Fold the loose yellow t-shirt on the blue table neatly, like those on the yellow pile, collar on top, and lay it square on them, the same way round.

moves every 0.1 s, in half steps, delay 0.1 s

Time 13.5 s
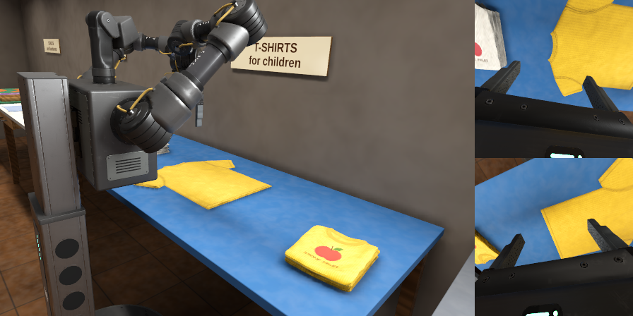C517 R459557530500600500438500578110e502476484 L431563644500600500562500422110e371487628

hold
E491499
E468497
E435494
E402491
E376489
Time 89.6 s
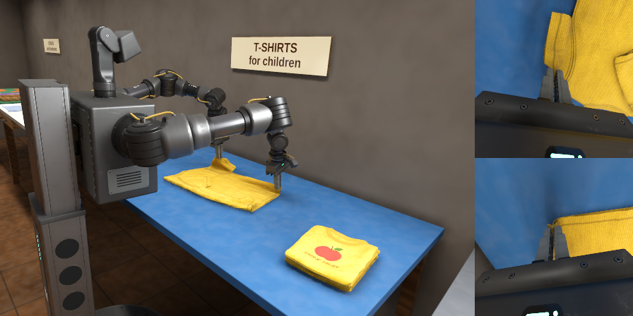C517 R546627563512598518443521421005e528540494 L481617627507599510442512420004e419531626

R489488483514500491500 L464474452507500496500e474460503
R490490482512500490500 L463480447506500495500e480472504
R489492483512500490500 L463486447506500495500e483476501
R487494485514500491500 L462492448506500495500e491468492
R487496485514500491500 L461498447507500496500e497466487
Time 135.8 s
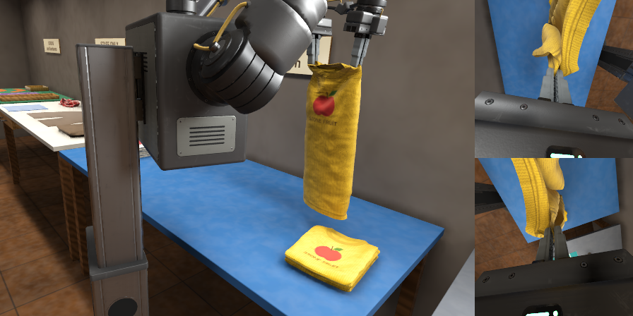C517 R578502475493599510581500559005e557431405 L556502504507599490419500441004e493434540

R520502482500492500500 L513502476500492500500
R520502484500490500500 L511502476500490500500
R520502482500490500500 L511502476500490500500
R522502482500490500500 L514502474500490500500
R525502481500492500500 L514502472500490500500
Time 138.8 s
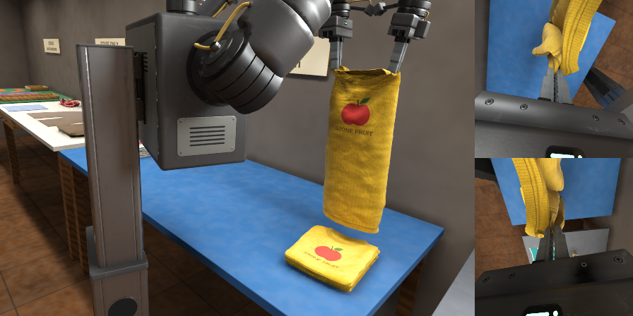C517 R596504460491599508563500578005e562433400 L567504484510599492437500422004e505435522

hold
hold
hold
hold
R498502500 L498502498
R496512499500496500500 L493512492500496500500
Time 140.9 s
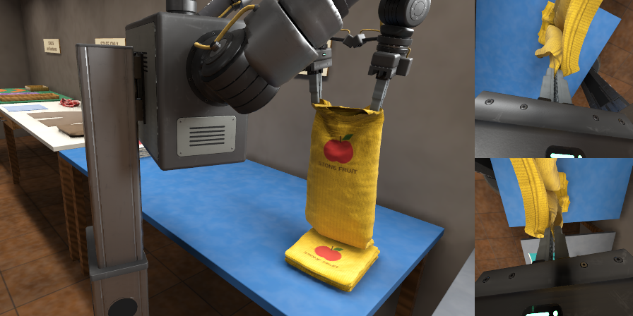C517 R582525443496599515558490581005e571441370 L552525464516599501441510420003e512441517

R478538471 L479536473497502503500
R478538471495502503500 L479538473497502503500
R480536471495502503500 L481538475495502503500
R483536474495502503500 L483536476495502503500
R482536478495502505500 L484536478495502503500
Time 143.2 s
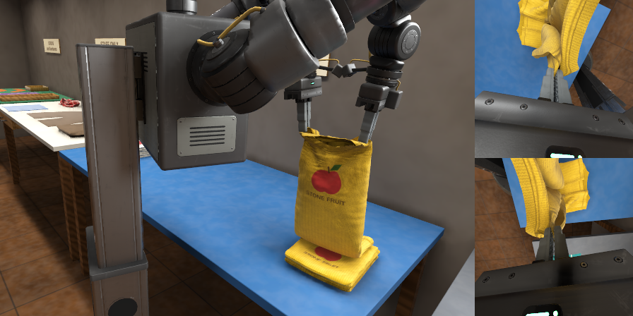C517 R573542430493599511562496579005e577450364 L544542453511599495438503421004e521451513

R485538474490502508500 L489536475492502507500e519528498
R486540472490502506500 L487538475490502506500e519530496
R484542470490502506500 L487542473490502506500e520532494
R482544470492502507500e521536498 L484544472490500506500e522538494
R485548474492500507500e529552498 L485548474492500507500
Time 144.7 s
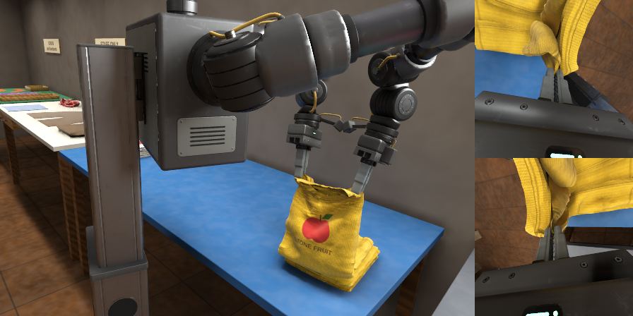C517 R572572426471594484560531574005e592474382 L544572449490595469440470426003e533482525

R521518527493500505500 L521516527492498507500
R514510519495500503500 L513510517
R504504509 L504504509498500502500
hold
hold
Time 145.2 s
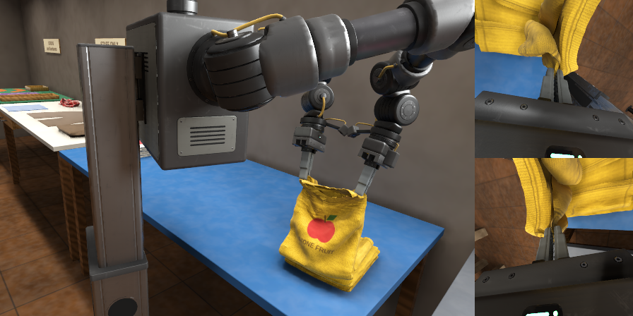C517 R576575431468592480559536572005e592477391 L547575454487593465441464428003e532487531

hold
L500500500
hold
R500500502 L502500502
R500500502
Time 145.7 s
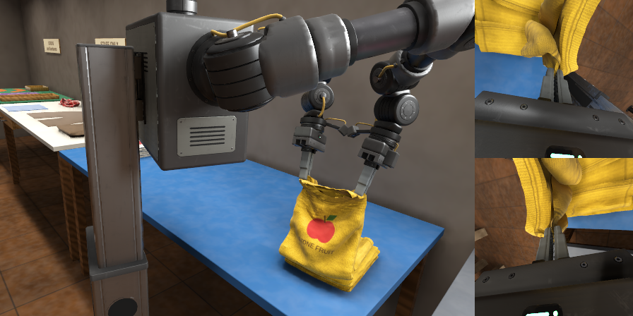C517 R576575431468593480559536572005e592477391 L547575454487593465441464428003e532486531

L500500500
hold
hold
hold
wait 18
R512504511498500502500 L512504511498500502500
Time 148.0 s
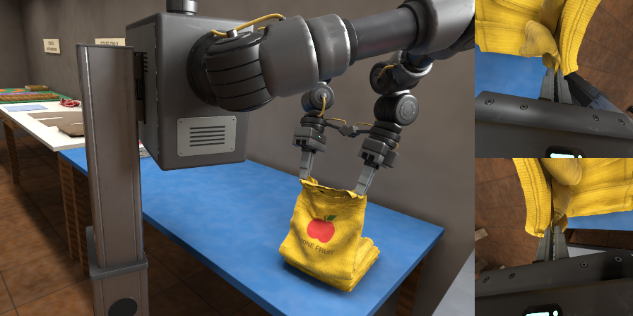C517 R576575431468593480559536572005e592477391 L547575454487593465441464428003e532487531

R524508520495500503500 L524508522495500503500
R535512528495500505500 L532514530493500505500e496512520
R536516530495500505500 L534518532493498505500e497514516
R536522530495500503500 L534522530493498505500
R535528528495500503500 L534526530495500505500
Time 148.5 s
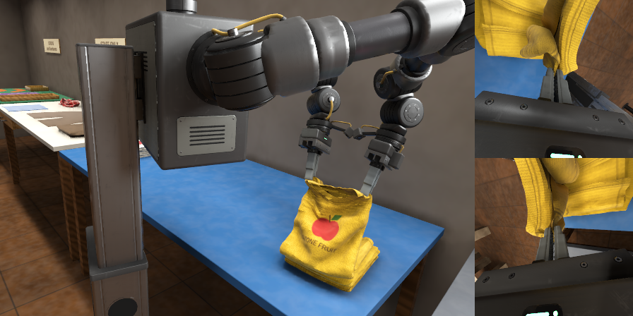C517 R582577436465591477558540571005e592479400 L553578459485591461442460429003e531489534

R532532530495500503500 L534530530
R531534529 L531534529498500502500
R529536529498500502500 L527538526498500502500
R525538528 L525538528498500502500
R519536525498500502500 L522536523498500502500
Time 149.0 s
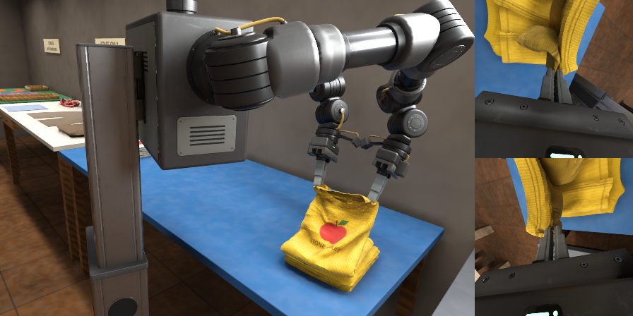C517 R590585443463589474557544570005e590487414 L561585466482589458443456430003e531495535

R516532520 L516530520498500502500
R512520513 L510520512
hold
hold
hold
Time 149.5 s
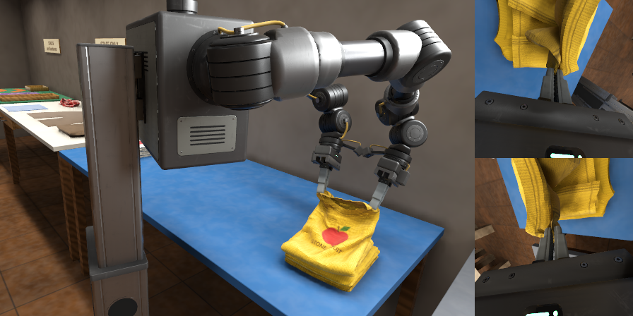C517 R593592447462588473556545569005e587494422 L565592471481588457444454431003e532500535

hold
hold
R500500500 L498498500
hold
hold
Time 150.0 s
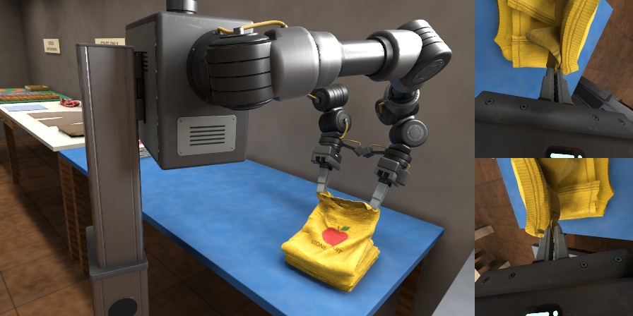C517 R593592447462589473556545569005e587493422 L564592470481588457444455431003e532500535

hold
hold
L500500500
R500502500 L502502500
R503510505 L503510507
R506520511498500500500 L503520513
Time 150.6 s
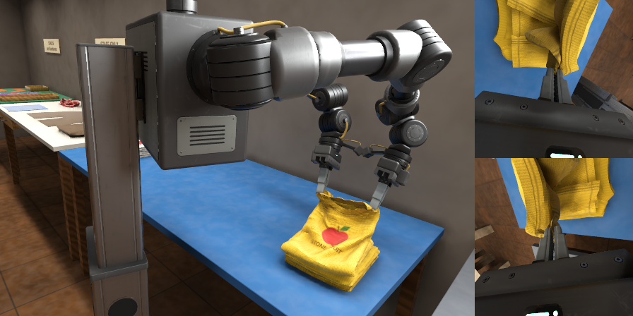C517 R593592447462589473556545569005e588493422 L564592470481588457444455431003e532500535

R507528516 L504528517
R506532520 L506532520
R506532520500498500500 L504534521
R504534517 L504534521e500518502
R504536517 L500536518e502516500
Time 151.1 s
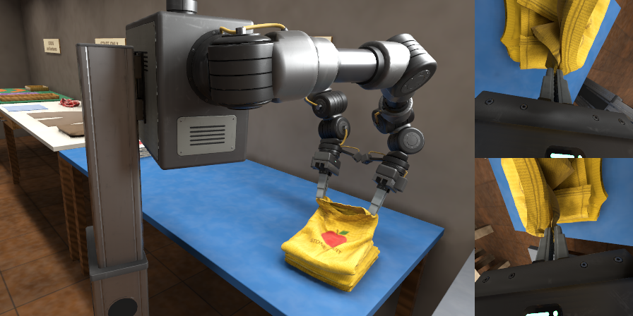C517 R595598451462588472556546569005e585500429 L566598474481588457444454431003e532504535

R503538515 L502536519
R503536515 L501536516
R505534513e482550527 L501534516
R506534511e475568531 L501532515
R502530509e461586537 L501530513
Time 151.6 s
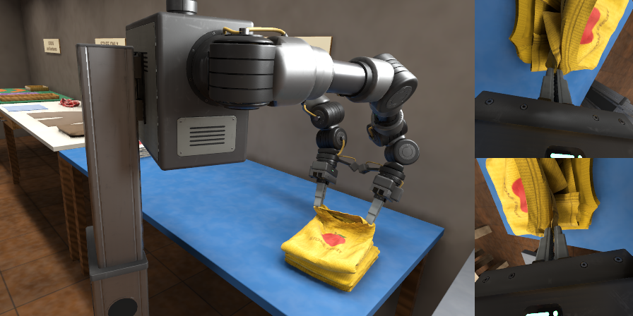C517 R596607455462588472556546569005e580511435 L566607479481588457444455431003e532510535

R497518505e467566530 L501520506
hold
R500500500500500500500
hold
hold
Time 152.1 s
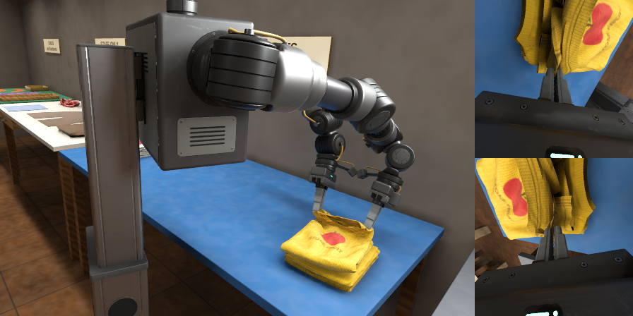C517 R596611456462588472556545569005e575523441 L566611481481588457444455431003e532512535

hold
hold
hold
hold
hold
hold
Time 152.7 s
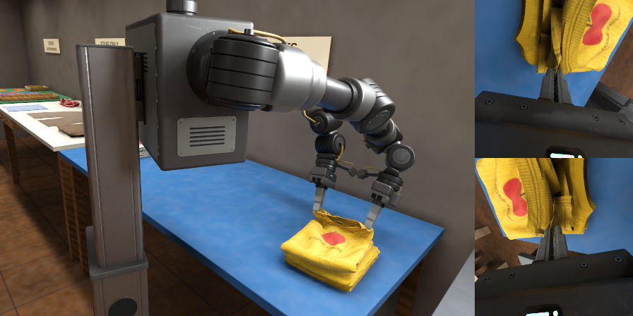C517 R596611456462588472556546569005e575523441 L566611480481588457444455431003e532512535

hold
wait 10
R502506500 L500506502
R503512503502502498500 L499510504502500498500
R503514503503502497500e509498488 L499514504504500499500
R503512503503500495507e514490481 L499512504505500497510
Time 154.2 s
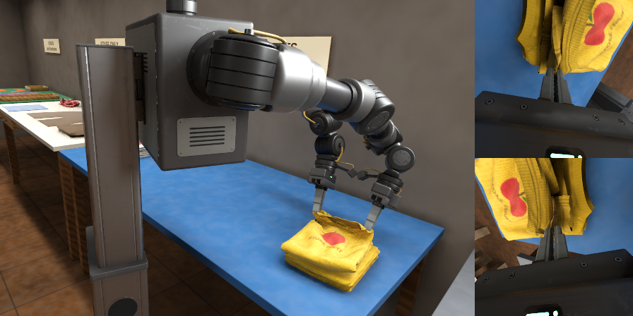C517 R596613456462589473557545569005e574523441 L566613481482589458443456431003e532513535

R502508500505500497500e519486479 L500508502505500497508
R500504500505500497514e519488478 L500504500505500497515
R500500500505500497500e522484476 L502502500505500497500
R502500502505500497500e519484478 L500502502503500497500
R502500502505500497500e517486479 L502500502503500497500
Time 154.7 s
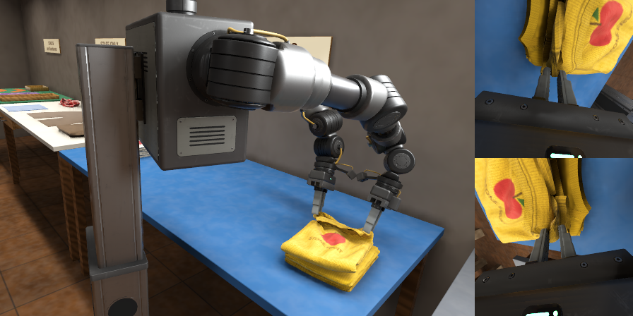C517 R597614456465591476558540571019e579521436 L566614481484591462442460429018e532513534

R502500502503500497500e512486484 L502498502503500497500
hold
hold
hold
hold
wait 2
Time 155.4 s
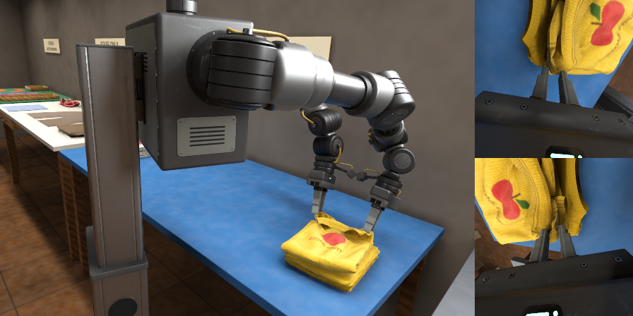C517 R597614457467592478558538572019e581518433 L566614482486592463442462428018e532512535

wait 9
R503502505507500495500 L505502505507498495500
R508502512512500492500 L512506511512498492500
R514502519515500489500 L517506514515500489500
R516504522515500487500 L519506516515500489500
R517504524517500487500 L521504519515500487500
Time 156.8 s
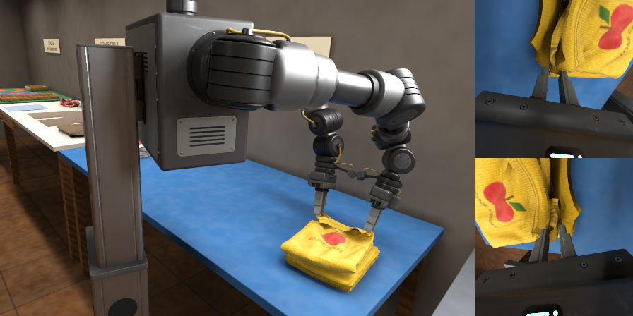C517 R599615459472595485560529574019e584516428 L569615484491595470440471425018e532511533

R517502526517500487500 L520502521515500487500
R517500524515500487500 L522502521517500487500e502498492
R517502524515500487500 L522502521517500487500e501502494
R519502525517500487500 L520502521515500487500
R520502523517500487500 L520502523515500487500
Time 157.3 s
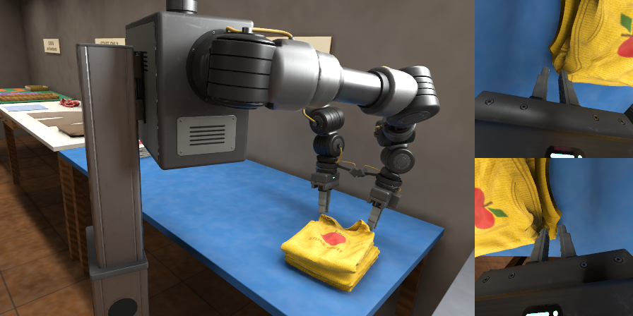C517 R603616466483599498562512577019e588515421 L574616489502599483438488423018e533510532

R520500521515500489500 L519500525515500489500
R518500522512500490500 L520500523514500491500
R517496524512500490500 L520496523512500490500
R519490525512500490500 L518492522510500490500
R519480518510500492500 L514480521510500490500
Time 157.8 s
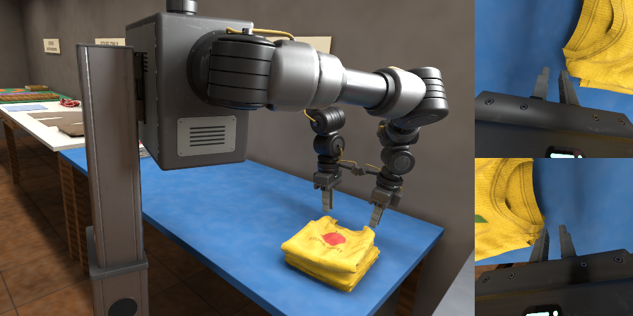C517 R608615471492599510563497578019e590515416 L579616495511599495437502422018e534509530

R514468513508500493500 L510468519510500494500
R509456506505500495500 L506454511
R506450501 L501452504502500498500
R502466498 L498466502
hold
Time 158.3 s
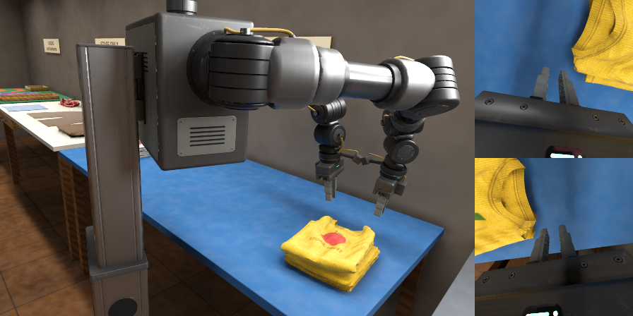C517 R611606474496599515563491577019e592509413 L581607498515599500438509422018e533502531

R500500500
hold
hold
R501494494500500500506 L497496495500500500503
R504488489498500500512 L494492490500500502505
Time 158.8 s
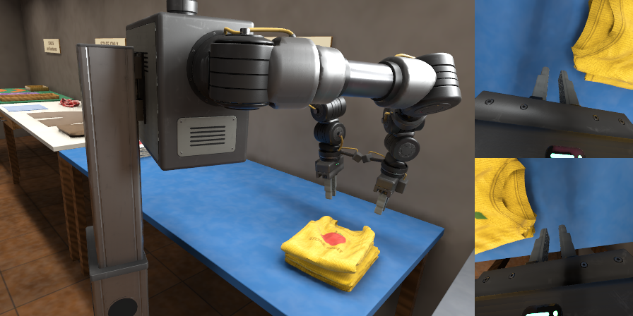C517 R611606474496599515563491577019e592508412 L581606498515599500438509422018e533501532

R508484481 L493490486e502488490
R507484479496500499511 L492492482500500502503e505488487
R505480475 L491492477499500504500
R506476473496500499506 L489490473499500504503
R504480464 L488496471501500504500
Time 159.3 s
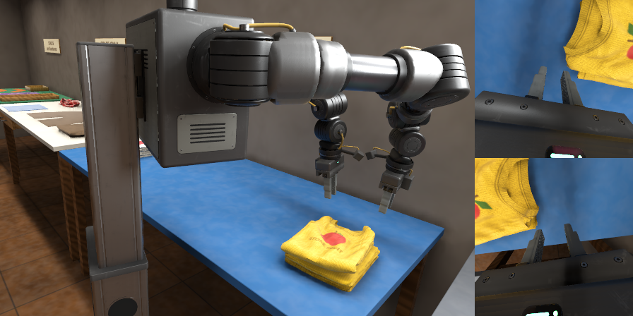C517 R613601469497599513563492578042e593504410 L579604494513599499437507422029e534498529

R502476462496500499506 L489492467501500504500
R500476455496502499500 L490492461
R494476452494500499506 L487492456499500504505
R491474447 L487496454501500504500
R488474442496500499506 L488496452501500504500
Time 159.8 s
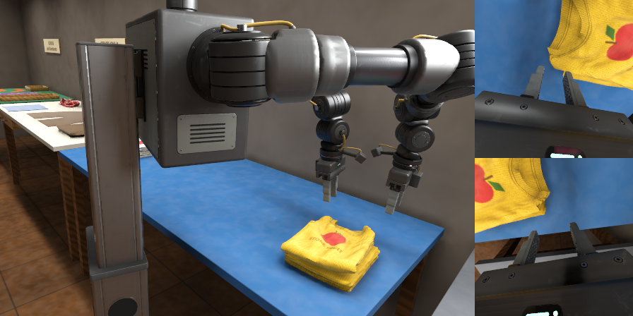C517 R612596458498600509563494578055e595499401 L576602485509600499437506422034e536498524

R485474437496502499500 L488498450501500504500
R481474435494500499506 L488500450499500506505
R478476432494500501500 L488502452
R474476431494500501500 L489502455499500504500e505502458
R472478431 L491502455501500504500e506502460
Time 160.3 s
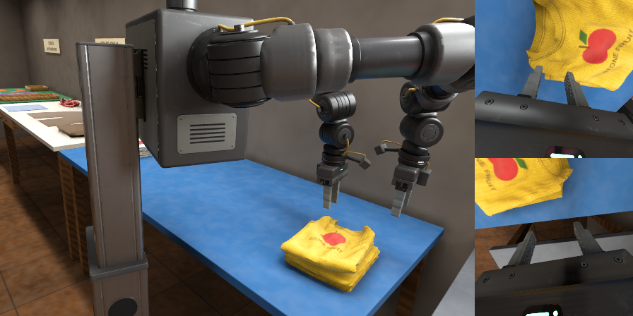C517 R608589442498600505563497578067e596493387 L573602472505600499437503422039e538500515

R470478430496500499500 L491504457501500504500e505516466
R470478430496500499500 L492502461499500504500e503520476
R468486432494500499500 L491508467499500504500e503522478
R470484438 L496506472
R471486443496500501500 L495508476502500502500
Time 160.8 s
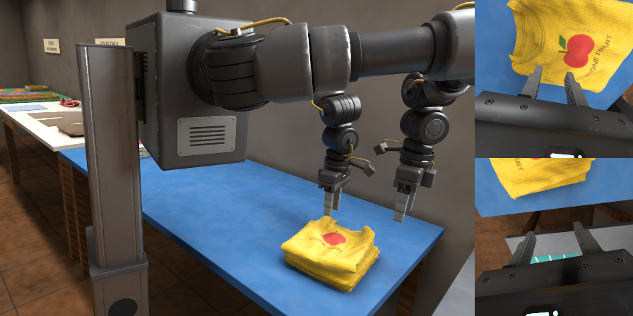C517 R601584425500600502563499578067e595488371 L571603463502600500437501422039e539503507

R475486447 L496506479502500502500
R477488454498500500500 L496504483
R486494472498500500500 L496502489500500502500
hold
hold
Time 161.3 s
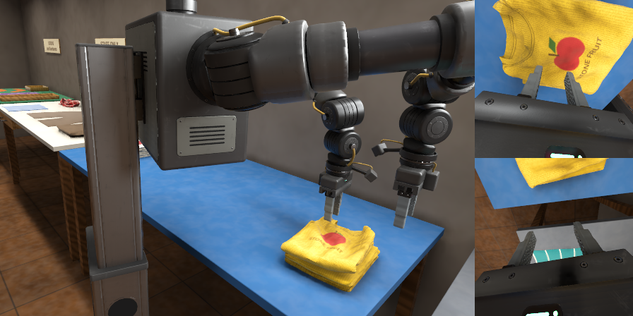C517 R596582414500600500563500578067e592487359 L571604458500600500437500422039e539505502

hold
hold
L501506496498500498500
L502514492497500497497
L502520490497500495500
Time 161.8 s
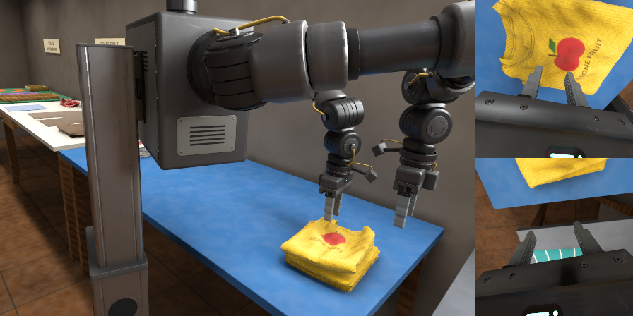C517 R596582414500600500563500578067e592486360 L571605458501600499437500422039e539505502

L503522488495500495500
L503524484495502493500
L503524484495500495500e497526503
L503520486495500495500e499530506
L502516490497500495500e499530506
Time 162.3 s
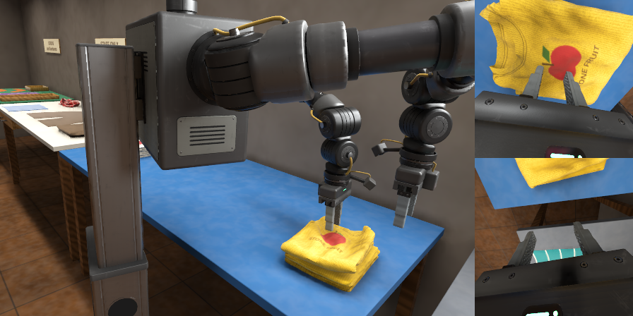C517 R596582414500600500563500578067e592487360 L572611455505600496437500422036e539510502

L501510494
hold
R498498500
hold
hold
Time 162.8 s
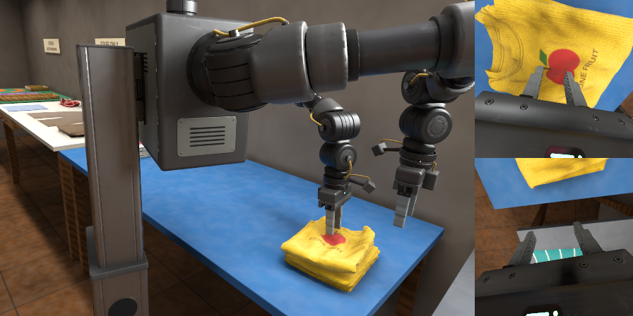C517 R596582414500600500563500578067e592487360 L572613454507600495437500423036e539514503

L500502500
L500508500
L500512500
L500512500
L500512500
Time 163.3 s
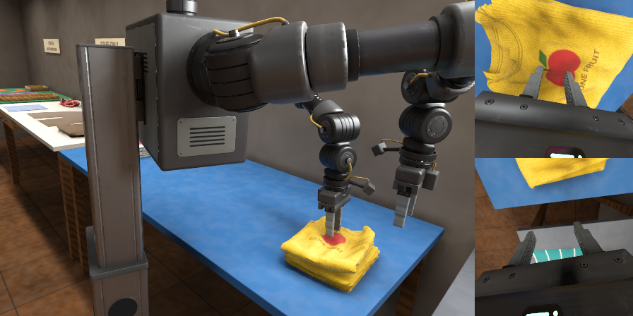C517 R596582414500600500563500578067e592487360 L572614454507600495437500423036e538515502

L498512500
L498512500
L500512500
L500512500
L500512500e495518505
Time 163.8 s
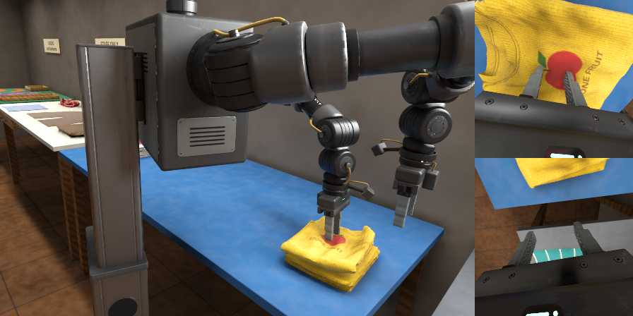C517 R596582414500600500563500578067e592487360 L572617454507600495437500423036e538517502

L500512500e495522505
L500512500e495520503
L500510502500500500500e498516502
R500500500 L498508500e498516502
hold
